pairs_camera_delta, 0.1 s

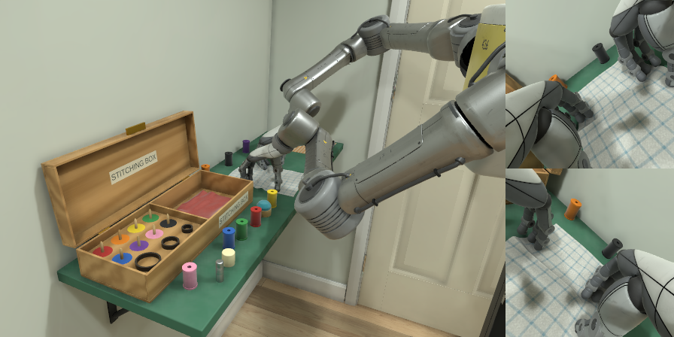R 65 -10 1256, 3 93 36, -97 -6 22, 31, tips 15 28 135, 25 73 136, 6 78 135, -11 71 131. L 31 42 1135, -2 90 43, 88 22 -42, 84, tips 10 0 134, 25 -99 136, 7 -101 135, -12 -95 131. Base. Camera 498, 3 -92 -39

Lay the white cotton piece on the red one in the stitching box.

R: position x=+6 y=+5 z=+2 rotation rx=-0.3 ry=+0.5 rz=-1.2 grip=-8 thumb thumb_x=+1 thumb_y=+6 thumb_z=+0 index index_x=+0 index_y=-5 index_z=+0 middle middle_x=+0 middle_y=-1 middle_z=+0 ring ring_x=+0 ring_y=-3 ring_z=+0 | L: position x=+0 y=+1 z=+0 rotation rx=-0.1 ry=+0.0 rz=-0.1 grip=-1 thumb thumb_x=-1 thumb_y=+0 thumb_z=+0 index index_x=+0 index_y=+0 index_z=+0 middle middle_x=+0 middle_y=+2 middle_z=+0 ring ring_x=+0 ring_y=+0 ring_z=+0 | base forward=+0 left=+0 turn_left=+0.0
